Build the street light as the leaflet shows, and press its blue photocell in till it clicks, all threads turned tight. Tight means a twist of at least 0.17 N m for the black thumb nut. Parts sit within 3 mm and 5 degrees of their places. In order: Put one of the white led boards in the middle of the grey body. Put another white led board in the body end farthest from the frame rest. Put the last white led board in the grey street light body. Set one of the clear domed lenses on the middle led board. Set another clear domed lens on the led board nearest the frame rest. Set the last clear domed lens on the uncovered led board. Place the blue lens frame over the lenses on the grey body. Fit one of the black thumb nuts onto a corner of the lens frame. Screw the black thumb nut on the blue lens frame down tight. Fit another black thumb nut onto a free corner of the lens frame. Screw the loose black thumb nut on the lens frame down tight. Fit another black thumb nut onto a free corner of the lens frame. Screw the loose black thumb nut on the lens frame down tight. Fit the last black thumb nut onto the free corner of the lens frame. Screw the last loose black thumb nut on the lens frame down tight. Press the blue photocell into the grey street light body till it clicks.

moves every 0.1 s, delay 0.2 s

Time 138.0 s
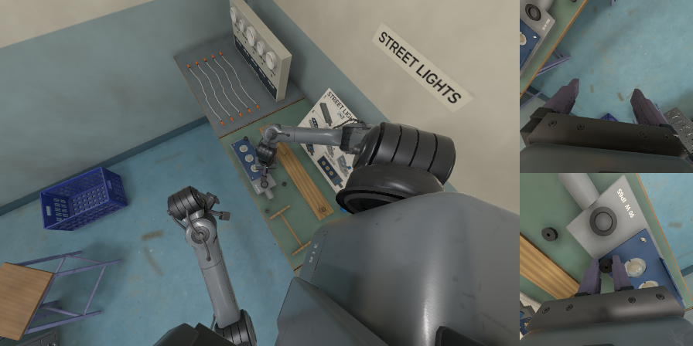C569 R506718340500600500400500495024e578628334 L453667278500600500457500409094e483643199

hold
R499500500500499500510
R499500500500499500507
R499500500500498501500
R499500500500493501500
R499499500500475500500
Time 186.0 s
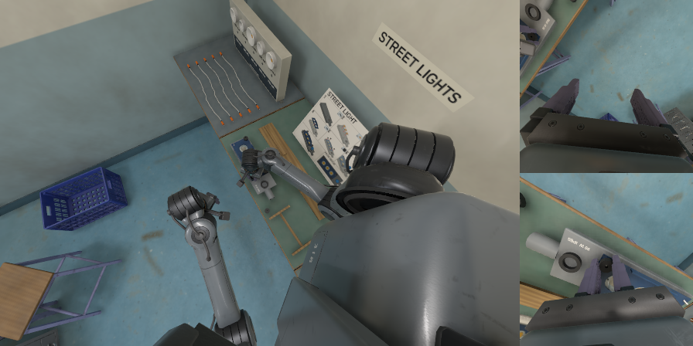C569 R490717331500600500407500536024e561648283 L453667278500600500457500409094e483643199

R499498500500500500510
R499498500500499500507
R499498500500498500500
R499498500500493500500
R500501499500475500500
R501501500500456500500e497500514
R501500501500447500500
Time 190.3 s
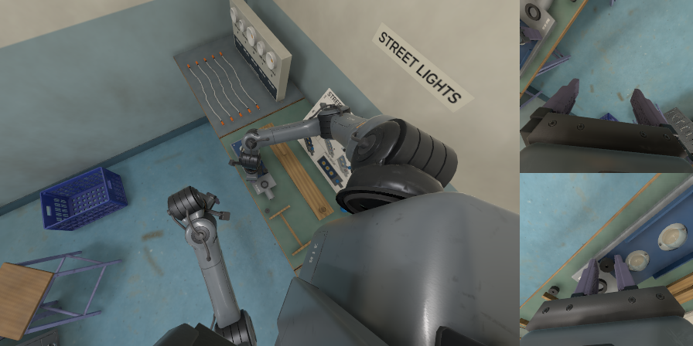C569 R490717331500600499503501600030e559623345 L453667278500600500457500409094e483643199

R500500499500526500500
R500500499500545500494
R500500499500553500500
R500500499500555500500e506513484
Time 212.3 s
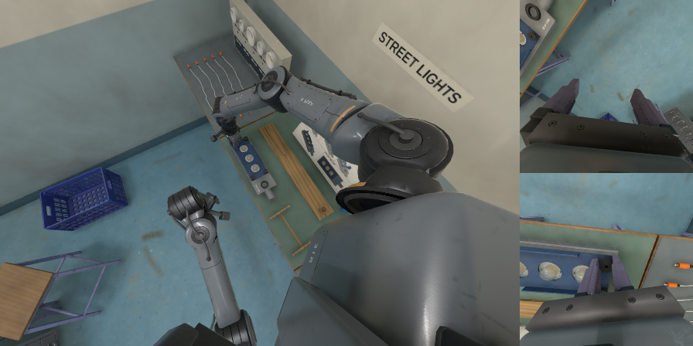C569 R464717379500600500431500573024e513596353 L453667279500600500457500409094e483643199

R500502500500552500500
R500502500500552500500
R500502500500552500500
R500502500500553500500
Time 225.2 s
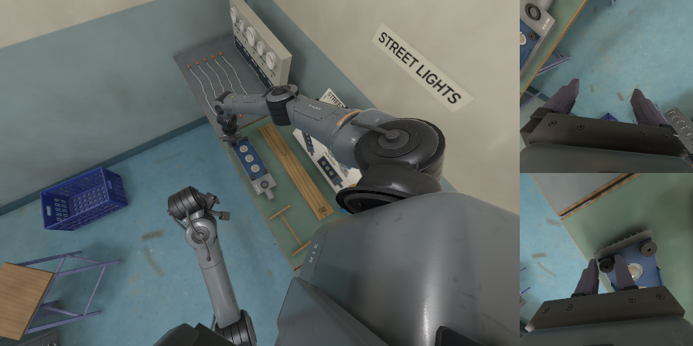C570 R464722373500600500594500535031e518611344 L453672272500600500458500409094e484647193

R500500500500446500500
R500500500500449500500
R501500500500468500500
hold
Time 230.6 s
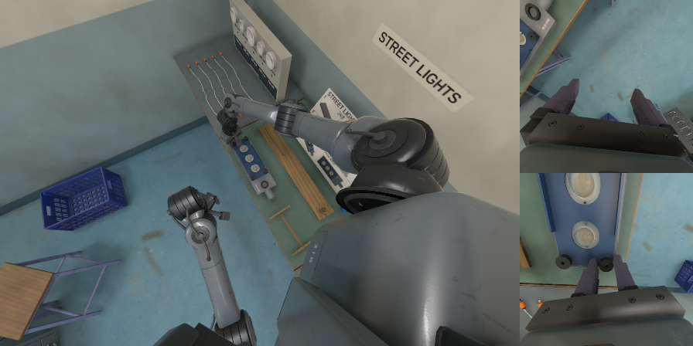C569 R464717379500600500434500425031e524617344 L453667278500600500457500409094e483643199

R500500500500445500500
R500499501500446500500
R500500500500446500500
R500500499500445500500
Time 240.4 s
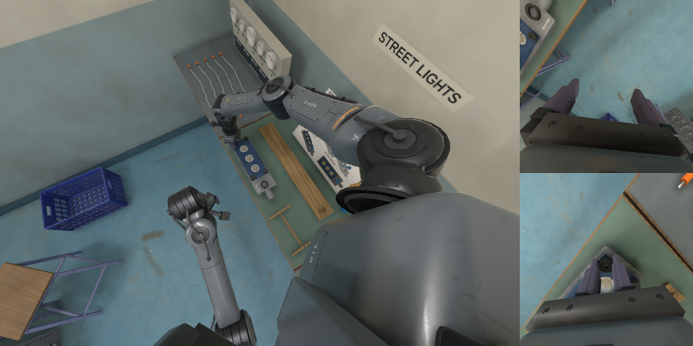C570 R464722373500600500519500598024e516606345 L453672272500600500458500409094e484647193

R500500499500554500500
R500500499500553500500
R500500499500553500500
R499500499500554500500
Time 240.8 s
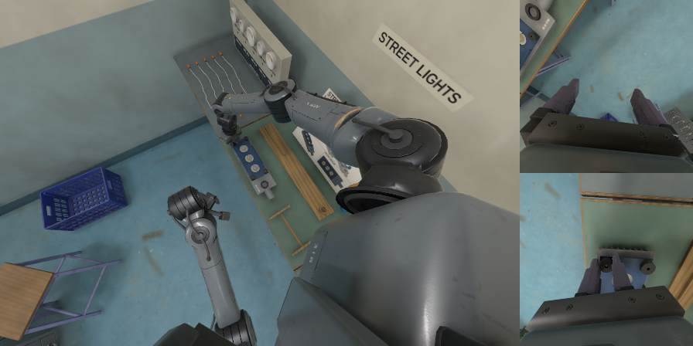C569 R464717379500600500580500561024e517605350 L453667279500600500457500409094e483643199

R499500499500553501500
R499500499500553501500
R499500499499553500500
R499500499499554501500
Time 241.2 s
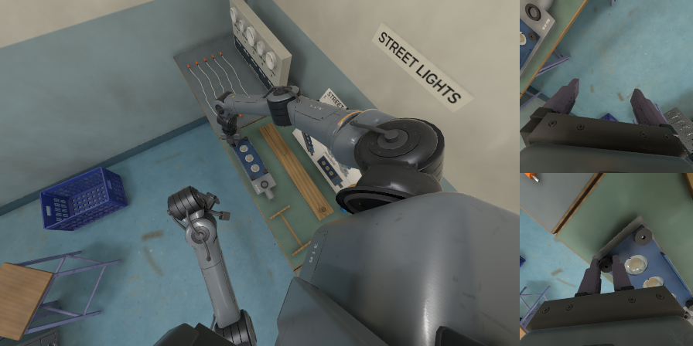C570 R465722373500600501599500484024e519613343 L453672272500600500458500409094e484647193

R499500499500554501500
R499500499500553500500
R498500499500553500500
R498500499500553501500
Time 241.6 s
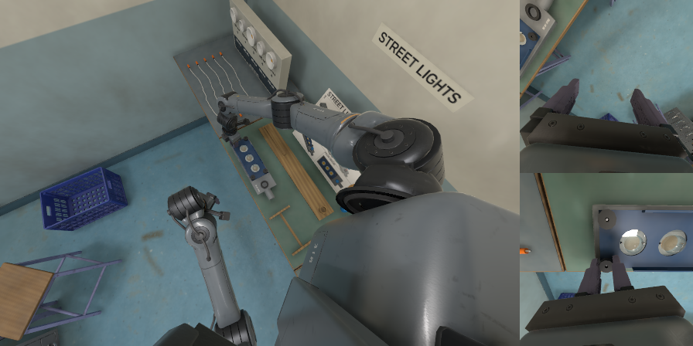C570 R465722373500600500564500423024e521616342 L453672272500600500458500409094e484647193

R498500499500553501500
R498500500500554500500
R498500500500554500500
R498500500500553501500
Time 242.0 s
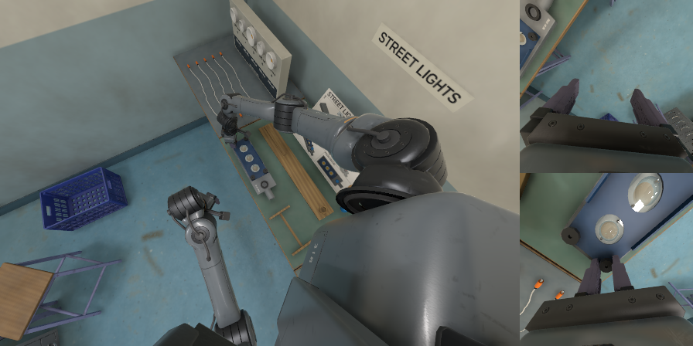C569 R464717379500600500479500402024e522615346 L453667278500600500457500409094e483643199

R498500500500553501500
R498500500500554501500
R498500500500554501500
R499500500500554500500
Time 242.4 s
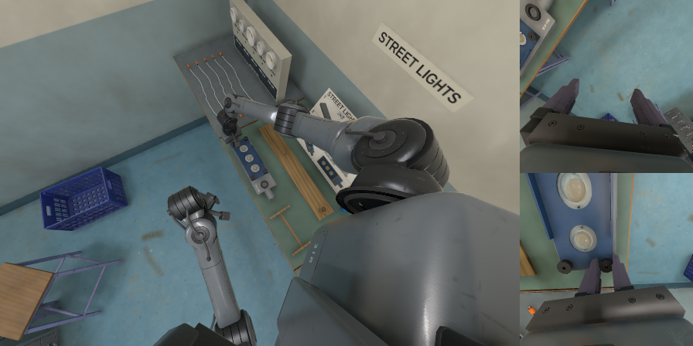C569 R464717378500600500414500448024e524618343 L453667278500600500458500409094e483643199

R499500500500550500500
R499500500500531500500e502504497
R499500500500512501500
hold
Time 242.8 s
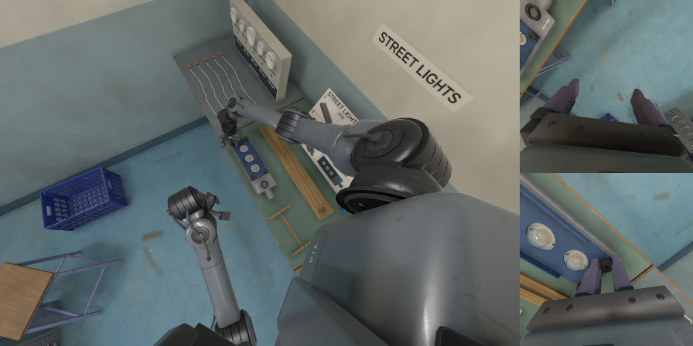C569 R464717378500600500403500524023e525622340 L453667278500600500457500409094e483643199

hold
R499500501500501500510
hold
hold
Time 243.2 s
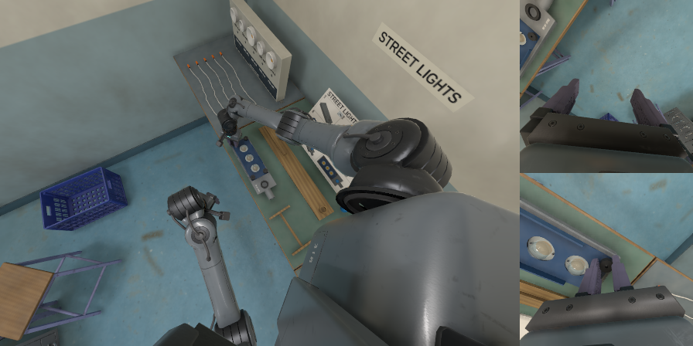C569 R464717378500600500406500533023e526622340 L453667278500600500457500409094e483643199

R500500500
R501498499
R501487499500496500500
R504476498500490500500
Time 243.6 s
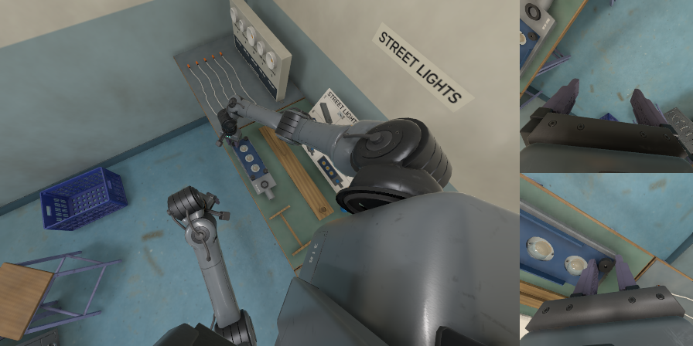C569 R464717378500600500406500534033e526622340 L453667278500600500457500409094e483643199

R517475491500479500500
R533481481500469500500
R544491474500462499500
R547498472500458499500e555496511
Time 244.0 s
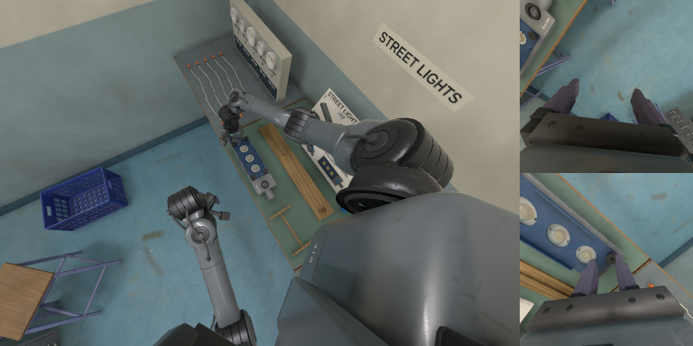C569 R469708376499600500401499512033e532623342 L453667279500600500457500409094e483643199

R546501472499456500500e555479522
R547502472499455499500e551471523
R547503472499455499500e546474516
R544503472499455500500
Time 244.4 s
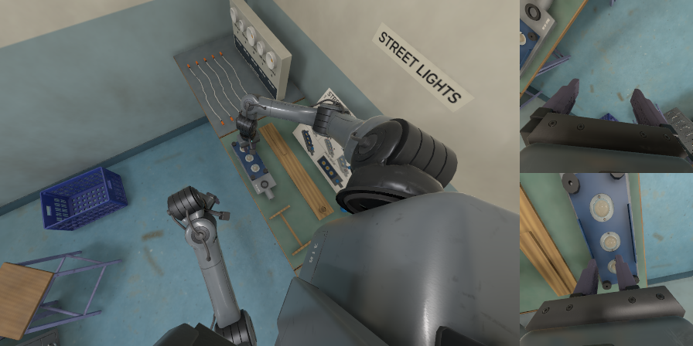C570 R489711358500600501413500451033e556626341 L453672273500600500458500409094e484647193

R542502473499455500500
R541501475499456500500
R540501476499456500500
R540501477500455500500
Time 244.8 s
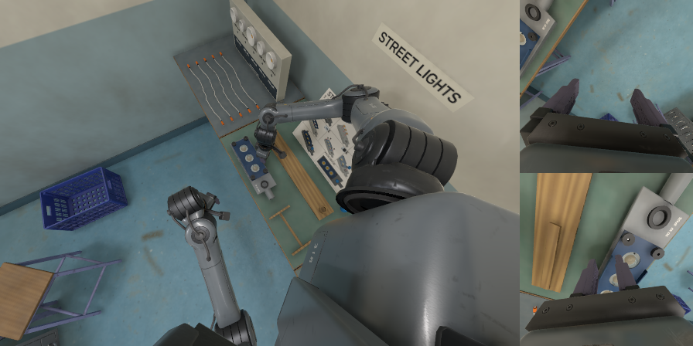C569 R508707352500600500464500407033e574610352 L453667278500600500457500409094e483643199

R539501476500456500500
R539501476500456500500
R538501477500455500500
R538500478500455500500
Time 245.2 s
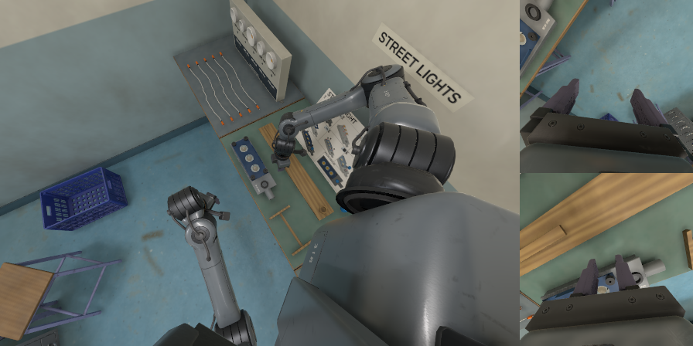C570 R526713336500600500530500405033e585602350 L453672272500600500458500409094e484647193

R538500477500456500500
R538501477500456500500
R539501476500455500500
R539501476500455500500
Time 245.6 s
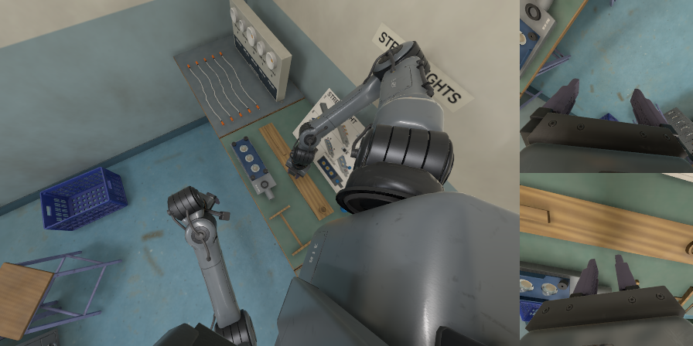C570 R542713325500600500583500445033e589590353 L453672272500600500458500409094e484647193

R539501477500456500500
R540501476500456500500
R541501476500455500500
R541501475500455500500
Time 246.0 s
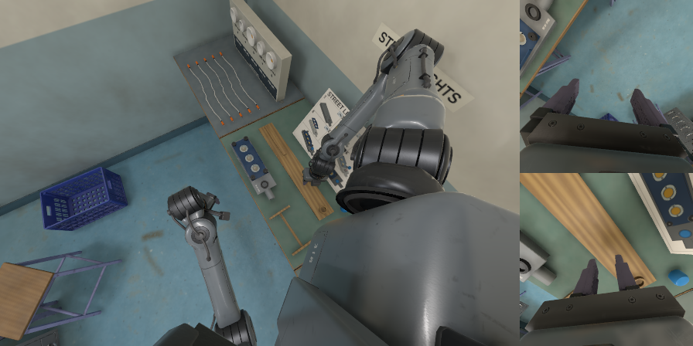C570 R560713315500600500600500509033e591583354 L453672272500600500458500409094e484647193

R542501474500455500500
R544501473500455500500
R546501472500456500500
R546502472500457501500
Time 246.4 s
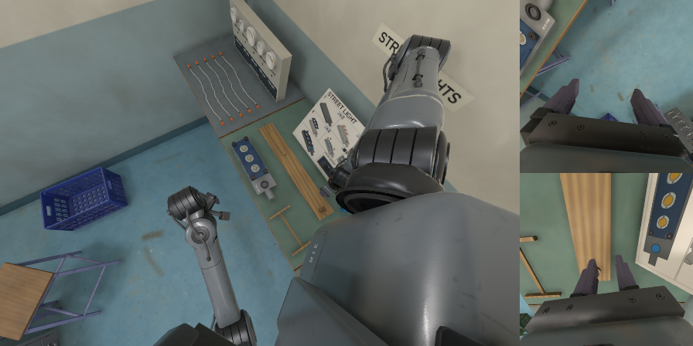C570 R579714304500600500572500570033e594583352 L453672272500600500458500409094e484647193

R545504473500459501500
R541507475500464500500
R526514484500473500500
R511519493500483500500
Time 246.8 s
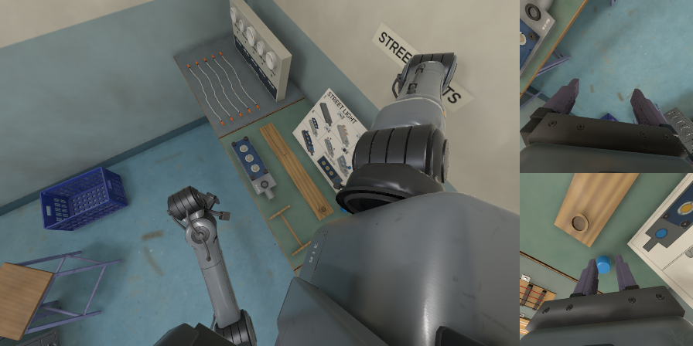C570 R599715292500600500517500598033e602588346 L453672272500600500458500409094e484647193

R502514498
R500505500500498500500
hold
hold
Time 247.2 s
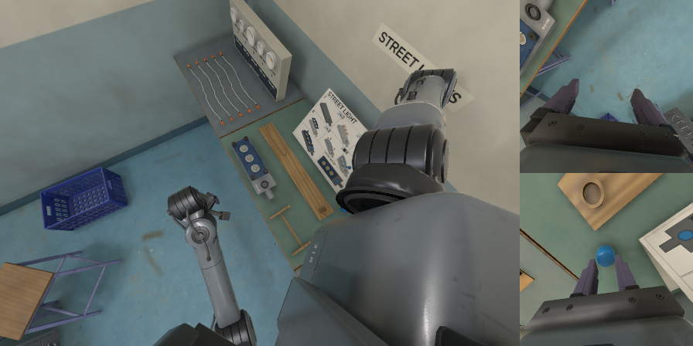C570 R604721288500600500496500600033e606594340 L453672272500600500458500409094e484647193

hold
hold
hold
R500500500500500500517
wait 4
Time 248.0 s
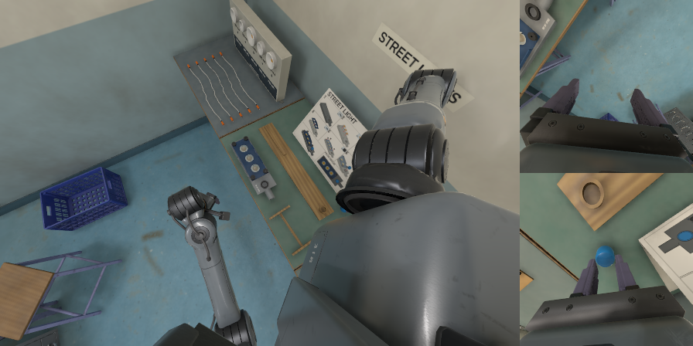C570 R604721288500600500496500600033e606594340 L453672272500600500458500409094e484647193

hold
R499504500
R499512499500501500500
R498516498
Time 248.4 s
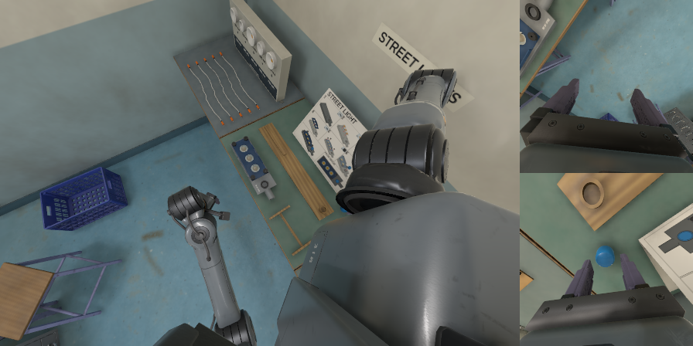C570 R604721288500600500496500600050e606594340 L453672272500600500458500409094e484647193

R499516498
R500513500
R500511500
R500507500
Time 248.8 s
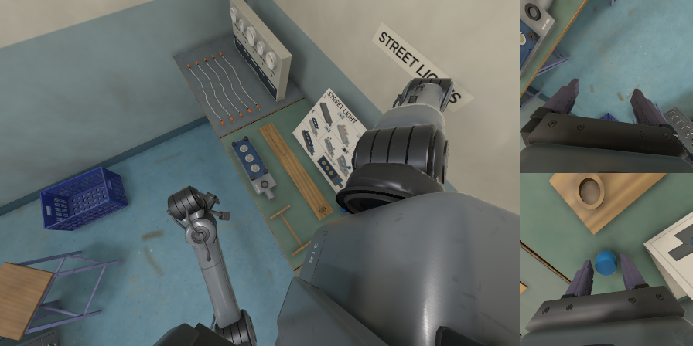C570 R603728288500600500496500600050e607598337 L453672272500600500458500409094e484647193

hold
hold
hold
R500500500500500500483
hold
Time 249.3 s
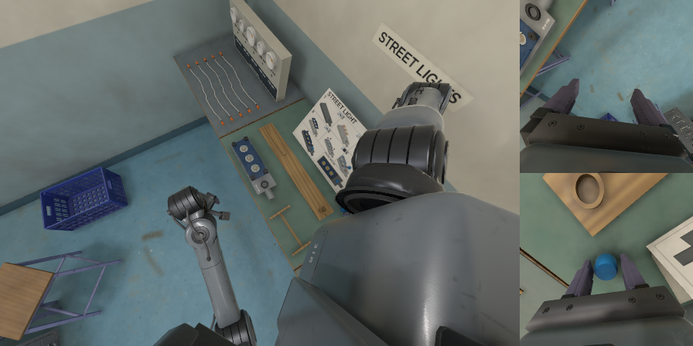C570 R603730288500600500496500600050e607600336 L453672272500600500458500409094e484647193

hold
hold
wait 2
R500500500500500499495
hold
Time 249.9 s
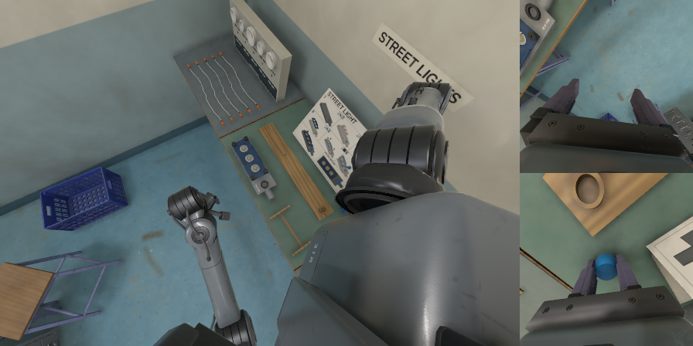C570 R603730288500600500496500600037e607600336 L453672272500600500458500409094e484647193

R500500500500500500500
hold
hold
R500487500500503500500
R498474501500507500500
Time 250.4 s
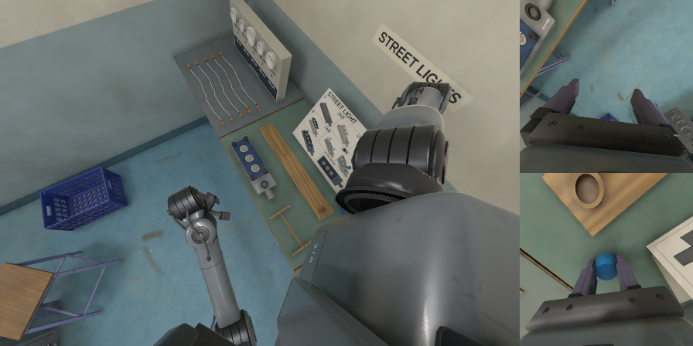C570 R603730288500600500497500600037e607600336 L453672272500600500458500409094e484647193

R489465504500516500500
R476463507500525500500
R462474511500531500500
R453488514500535500500
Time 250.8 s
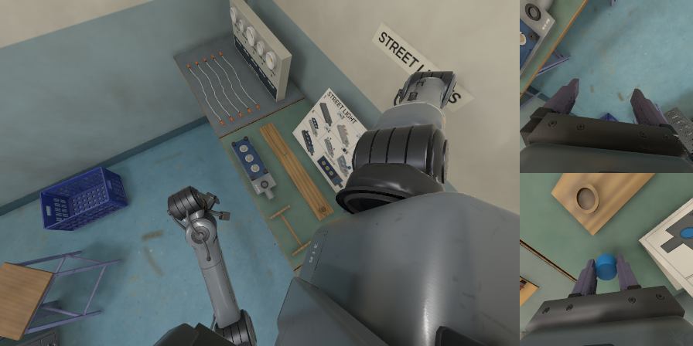C570 R601720289500600500509500600037e605594341 L453672272500600500458500409094e484647193

R448496515500537500500
R447498515500538500500
R448498516500540500500
R448498516500541500500
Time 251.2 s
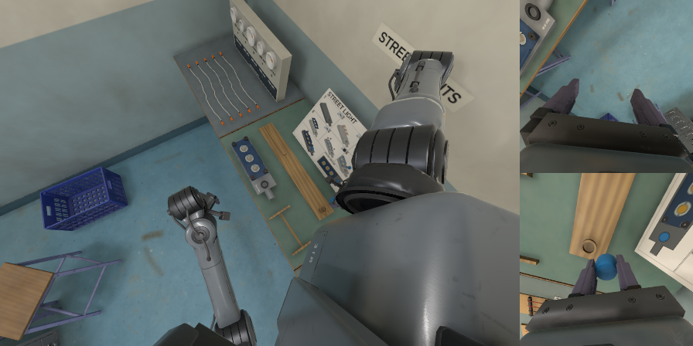C570 R585713293500600500551500586037e599588348 L453672272500600500458500409094e484647193

R448499515500542500500
R449499515500542500500
R449498515499542500500
R449498515499542500500
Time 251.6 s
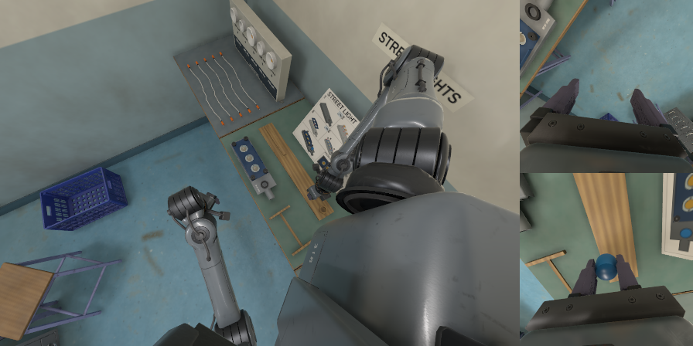C570 R559712301500600500594500534037e594590350 L453672272500600500458500409094e484647193

R449499515500541499500
R449499515500540499500
R449498515500538499500
R450499516500536499500
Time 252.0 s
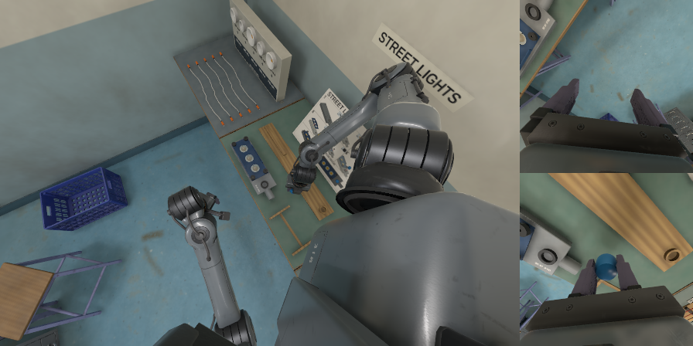C570 R536712308499600500596501472037e591602347 L453672272500600500458500409094e484647193

R451501515500533500500
R455505513500529500500
R471513508500521500500
R488519503500513500500
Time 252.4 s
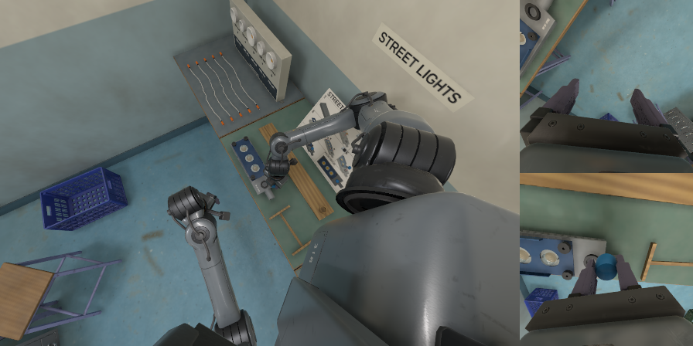C570 R514711315499600500568500426037e580619342 L453672272500600500458500409094e484647193

R499514501
hold
R500500500501500500500
hold
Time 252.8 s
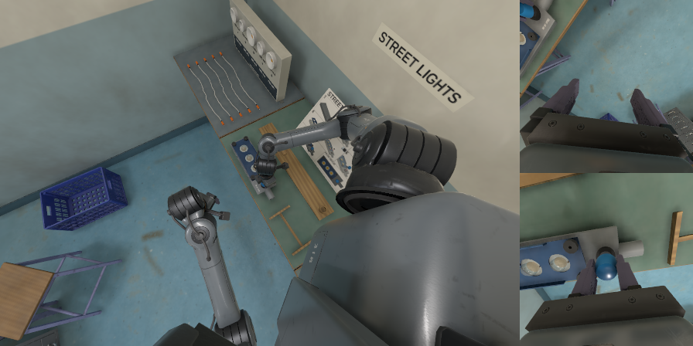C570 R506717317500600500550500413037e575626338 L453672272500600500458500409094e484647193

hold
hold
hold
R500502501500500499490
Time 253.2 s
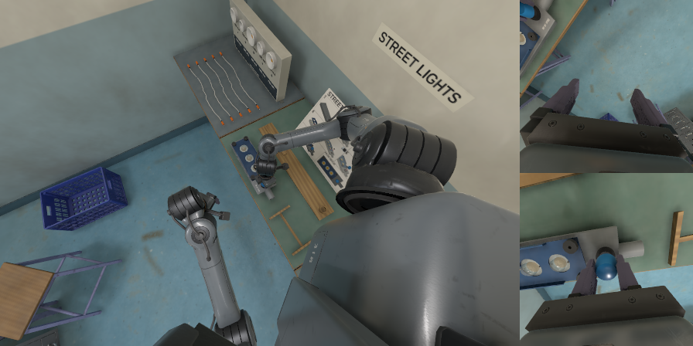C570 R506717317500600500550501413037e575626337 L453672272500600500458500409094e484647193

R500505501
R500504500
R501502500
R501503500
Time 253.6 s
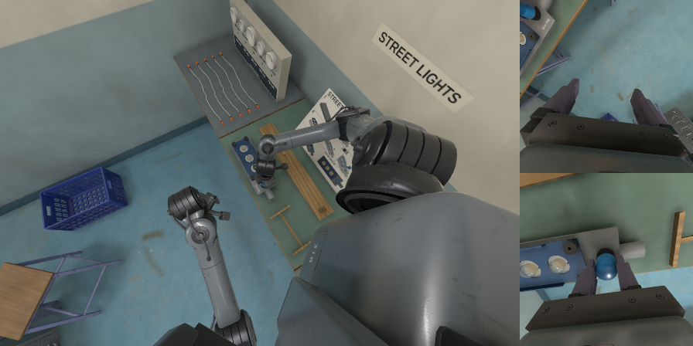C570 R506719317501600500550500413037e574626337 L453672272500600500458500409094e484647193

R500504501
R500505500
R500505500
R500505500
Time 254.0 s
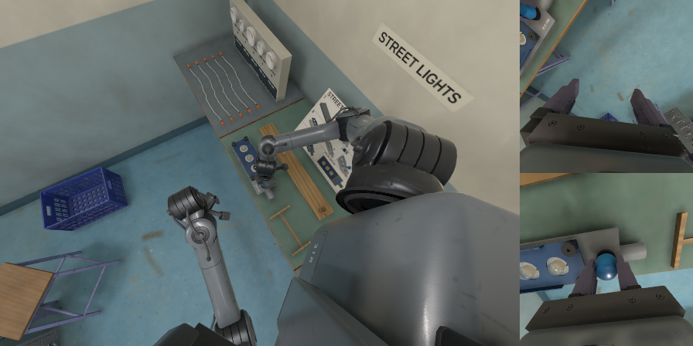C570 R506720317500600500550500413036e574627337 L453672272500600500458500409094e484647193

R500504500
hold
hold
hold
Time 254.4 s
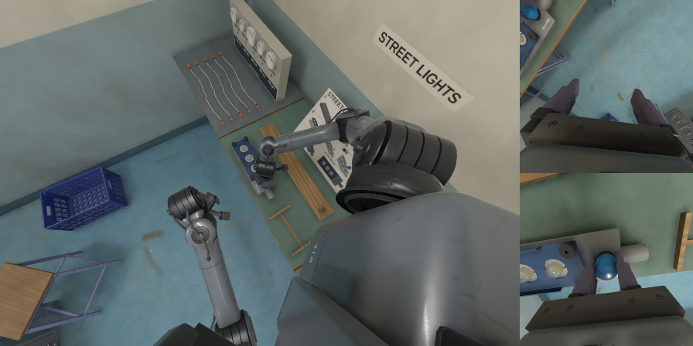C570 R506722317500600500550500413036e574627336 L453672272500600500458500409094e484647193

R500503500
R500506500
R500509500
R501512499
R500514499
R501516499
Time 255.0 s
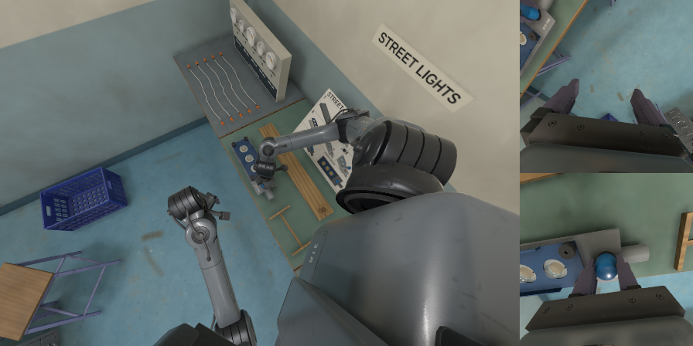C570 R506722317500600500550500414036e574627336 L453672273500600500458500409094e484647193

hold
R501515499500501499500
R501511499
R501507499
R501503500
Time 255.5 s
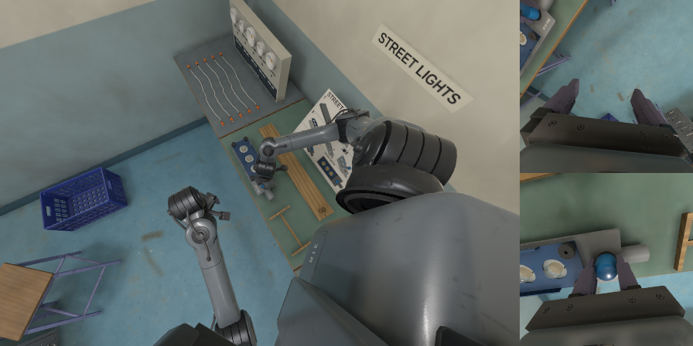C570 R506723317500600500551500414036e574628336 L453673273500600500458500409094e484648193

R501499500
R500498500
hold
hold
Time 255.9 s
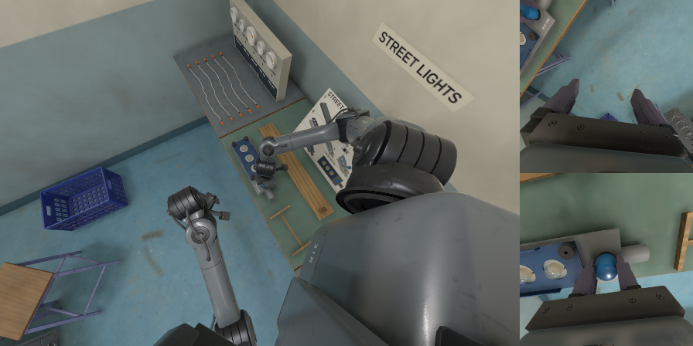C569 R505718323500600500550500413036e574623342 L453667278500600500458500409094e483643199

hold
R501498500500500499509
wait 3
R500497500500500499509
R500496499500500500509
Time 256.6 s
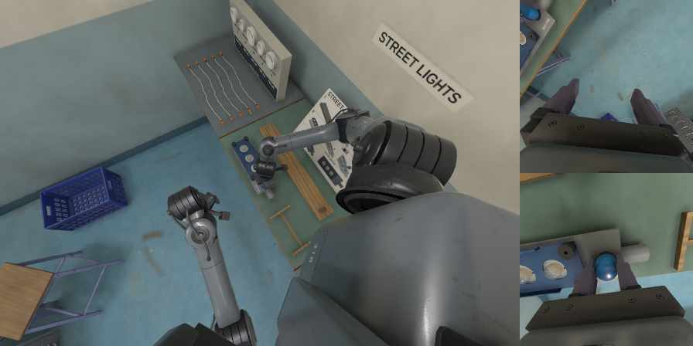C569 R505718323501600500550500413037e574623342 L453667278500600500457500409094e483643199

R500495499500500500509
R500495500500501500509
R500496499
hold
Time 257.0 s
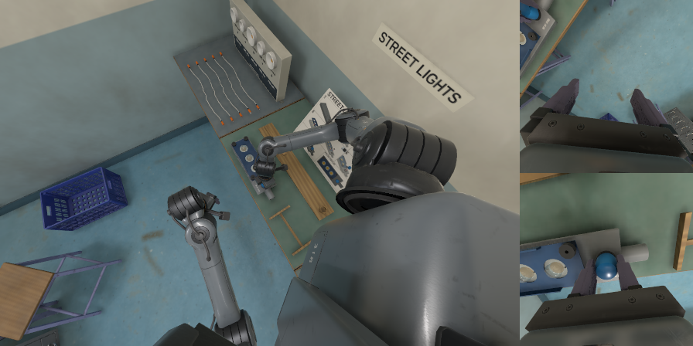C570 R506722317501600500550500413038e574627336 L453672272500600500458500409094e484647193

hold
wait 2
R500499500500499500519
hold
hold
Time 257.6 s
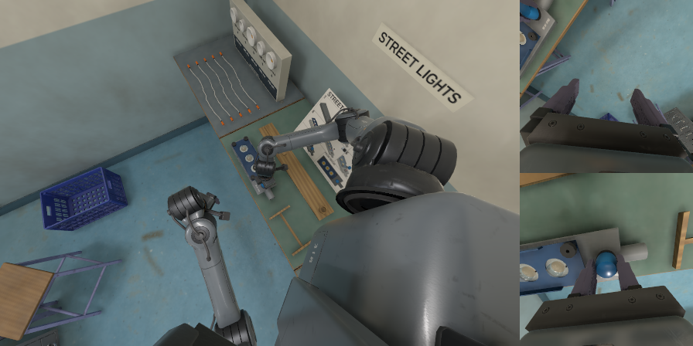C570 R506721317501600500549500413038e574627336 L453672272500600500458500409094e484647193

hold
hold
hold
R500495500
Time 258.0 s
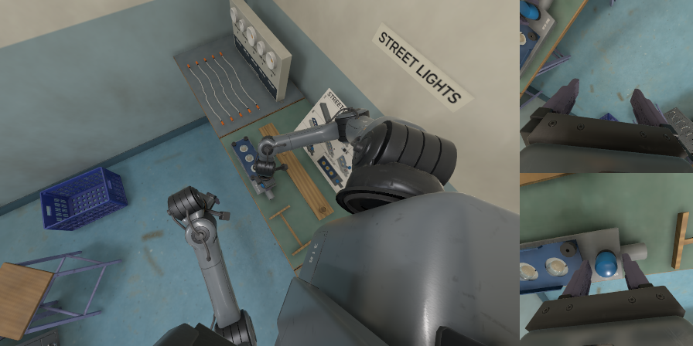C570 R506721317501600500550500413057e574627336 L453672272500600500458500409094e484647193

R500486500
R500477500
R500470501e497488513
R500464501e492479522
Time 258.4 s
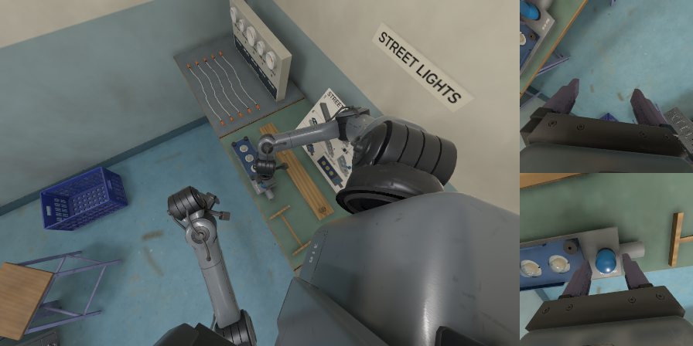C570 R506716317501600500550500413057e574626337 L453672272500600500458500409094e484647193

R500459500e487470529
R500461500e488470527
R501470500e491477519
R501482499499501500500e495486510
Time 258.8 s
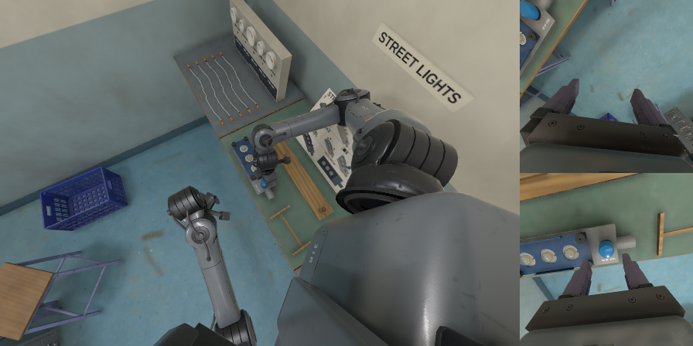C570 R505700317500600501550501413057e570618346 L453672272500600500458500409094e484647193

R500492499e498493504
hold
hold
hold
